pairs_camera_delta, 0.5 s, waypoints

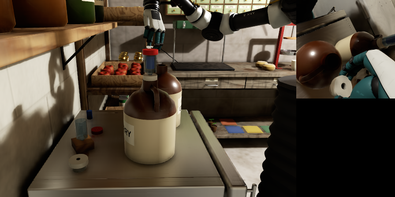R 15 -198 910, -25 84 48, 35 54 -76, 33, tips 14 21 124, 24 69 125, 7 69 125, -10 43 56, -22 42 51. Base. Camera 415, 0 -95 -32

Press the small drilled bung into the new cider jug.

position x=+36 y=+14 z=-29 rotation rx=-11.2 ry=-6.2 rz=-10.2 grip=-15 thumb thumb_x=+4 thumb_y=+36 thumb_z=-13 index index_x=-3 index_y=-20 index_z=-6 middle middle_x=+0 middle_y=-18 middle_z=-7 ring ring_x=+0 ring_y=+0 ring_z=+0 little little_x=+1 little_y=-1 little_z=+0 | base forward=+0 left=+0 turn_left=+0.0
